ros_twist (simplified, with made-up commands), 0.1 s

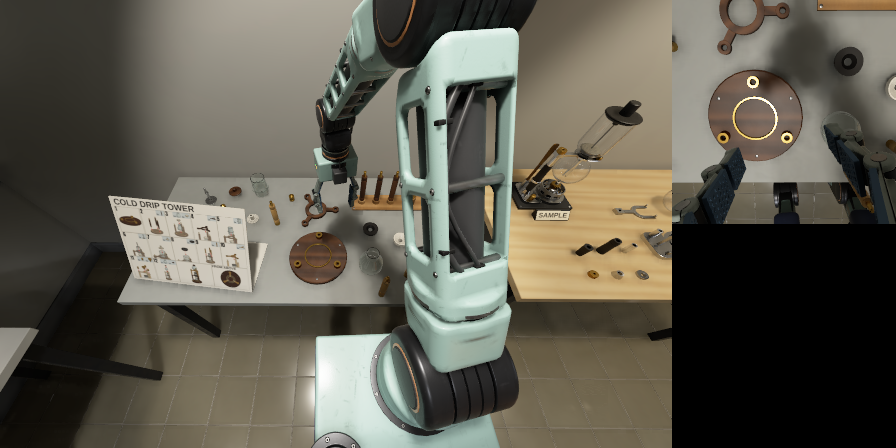R 479 117 990, -1 0 -100, 22 -98 0, 82. Base. Camera -8 132 1575, 58 -2 -82, -4 -100 0

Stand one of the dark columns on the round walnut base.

twist: {linear: {x: 0.193, y: -0.099, z: -0.034}, angular: {x: 0.00, y: -0.02, z: 0.59}}
gripper: {position: 0.049}
cmd_vel: {linear: {x: 0.000, y: 0.000}, angular: {z: 0.00}}
